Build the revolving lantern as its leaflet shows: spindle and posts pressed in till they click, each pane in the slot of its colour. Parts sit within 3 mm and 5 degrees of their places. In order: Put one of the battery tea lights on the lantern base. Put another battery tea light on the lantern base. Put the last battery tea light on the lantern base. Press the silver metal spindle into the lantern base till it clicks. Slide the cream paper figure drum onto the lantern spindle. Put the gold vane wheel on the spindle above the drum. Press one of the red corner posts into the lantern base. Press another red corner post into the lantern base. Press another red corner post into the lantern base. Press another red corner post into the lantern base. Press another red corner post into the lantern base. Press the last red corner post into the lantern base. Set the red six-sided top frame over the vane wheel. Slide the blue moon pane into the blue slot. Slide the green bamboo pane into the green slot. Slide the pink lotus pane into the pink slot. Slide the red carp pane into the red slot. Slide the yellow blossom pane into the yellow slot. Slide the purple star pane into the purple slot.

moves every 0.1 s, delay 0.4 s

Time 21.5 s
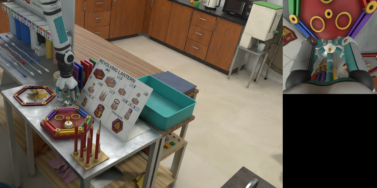C530 R436708559507600495430509571030t500477646i522493646m514518646r487519646l478493646e402550543

R505505494500500500500
R501505498
hold
R499501500
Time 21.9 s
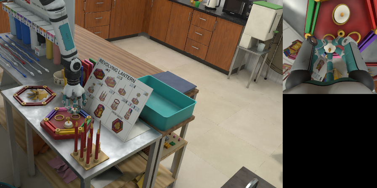C530 R447711549508600495429509570030t500477646i522493646m514518646r487519646l478493646e409554535

hold
hold
Ri486504493m488483489r513485490l517505491
hold
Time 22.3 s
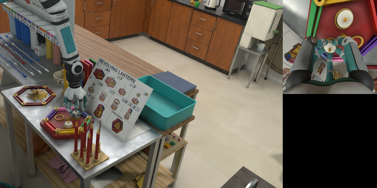C530 R448713548507600495429509570030t500477646i522493646m514518646r487519646l478493646e409556535

hold
hold
hold
R499499500
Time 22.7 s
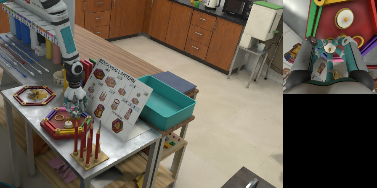C530 R448713548508600495429509570030t500477646i522493646m514518646r487519646l478493646e410556535

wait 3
R498501501
R497503502
R498505501
R499507500
R499506500
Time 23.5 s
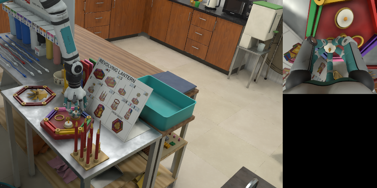C530 R447713548508600495429509570029t500477646i522492646m514518646r487519646l478493646e409556535

R499505500i486506493m487484489r511485490l516505492
R500502500
hold
hold
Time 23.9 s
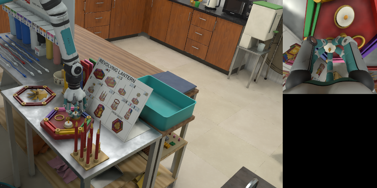C530 R447716549507600495429509570029t500477646i522492646m514518646r487518646l478493646e410558536

Rt500507497i493503497m493492495r506492496l508502496
Rt500501500i499500500m500499500r501500500l501500500
Rt500499500i501500500m500501500r500501500l499500500
Rm500501500r500501500
Rt500500499i500500499r499501499l499500499
Rt500499500i501500500m500501500
Rt500495500i504499500m503504500r497504500l495499500
Rt500494500i506499500m504506500r496504501
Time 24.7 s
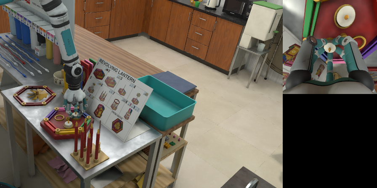C530 R447717549508600495429509570032t500475647i523491647m515519646r487519647l477492647e410559536

Rt500496500i504499500m503505500
Ri502500500m501502500r498502500
Rt500501500
hold
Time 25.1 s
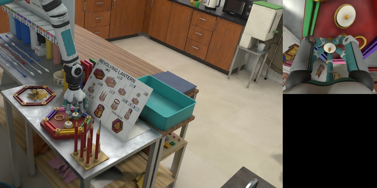C530 R447717549508600495429509570041t500470647i527491646m517522646r484523646l473491646e410559536

hold
Rl499500500
R499496499t500498499i502499500m501502500r499502500l497499500
R499492499t500498499
R499488501t500498500
R499484505
R497480512
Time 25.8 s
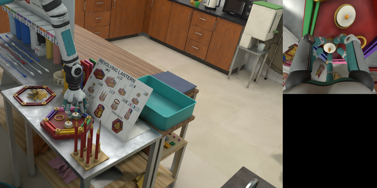C530 R447717549508600495429509570045t500470647i529491646m518525646r482525646l471491646e410558536

R495475520
R494470528
R493464535501500501500
R491462539
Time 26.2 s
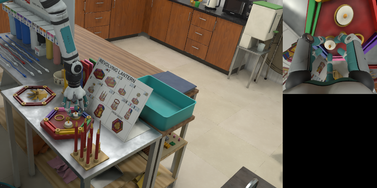C530 R447711550508600495429509570049t500468646i531490646m519526646r481526646l469490646e407553537

R490462540
R490463540
R489463540501500502500
R487464540
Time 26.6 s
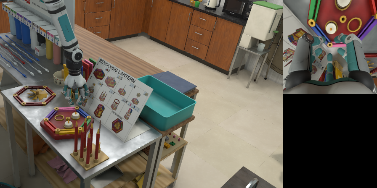C530 R445700561507600495429509570049t500467647i531490646m519526646r481526646l469490646e401547540

R487465540501500502500
R486465540501500502500
R487464540502499502500
R487463539502500502500
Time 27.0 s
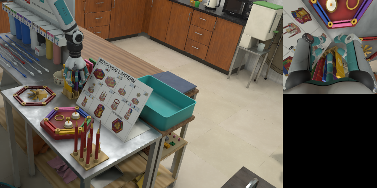C530 R441684579506600496429507570049t500467647i531490646m519526646r481526646l469490646e391538544

R488462538501500502500
R489462538501500502500
R490463539501500502500
R490464539
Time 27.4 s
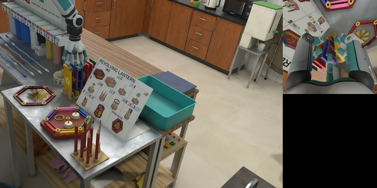C530 R436669597504600498429505570049t500468647i531490646m519526646r481526646l469490646e383534548

R489466537501500501500
R490469533
R492473529501500501500
R494478524
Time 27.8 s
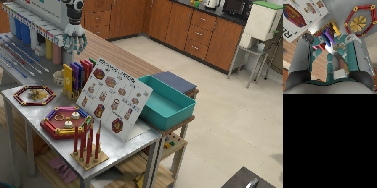C530 R431652616502600499429502570049t500468647i531490646m519526646r481526646l469490646e377532551

R495483518
R496488513
R497492507
R499495503
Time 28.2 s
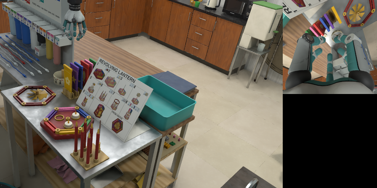C530 R428639631501600500429501570049t500468647i531490646m519526646r481526646l469490646e374534555

hold
hold
R500499499
hold
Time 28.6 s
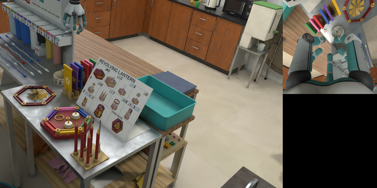C530 R426635636501600500429501570049t500468647i531490646m519526646r481526646l469490646e374535557

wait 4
R501499497
hold
hold
hold
R500500494500501500500
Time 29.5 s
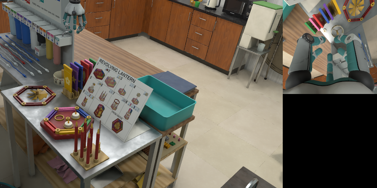C530 R426635637501600500429500570049t500468647i531490646m519526646r481526646l469490646e374535557

R501501489500503500500
R501504480500505500500
R502508471500507500500
R502513461500510500500
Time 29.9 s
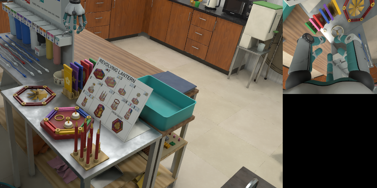C530 R426635636501600500429500571049t500468647i531490646m519526646r481526646l469490646e374535557

R503517455501512500500
R503519451500512501500
R504519449500513501500
R505519449500513500500
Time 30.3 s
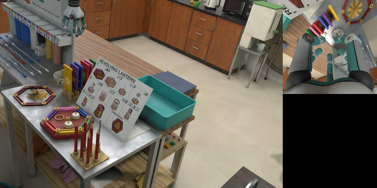C530 R427638627501600500435501576049t500468647i531490646m519526646r481526646l469490646e373531553

R506520448500513500500
R507520449500513500500
R508520449499513500500
R507520449499513500500
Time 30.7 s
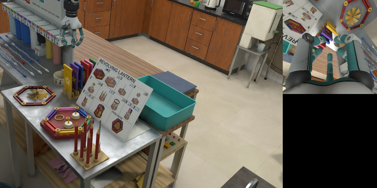C530 R428647604500600501453499588049t500468647i531490646m519526646r481526646l469490646e374523542

R507520449500513500500
R507521449500513500500
R508522450499512500500
R509522454499512500500
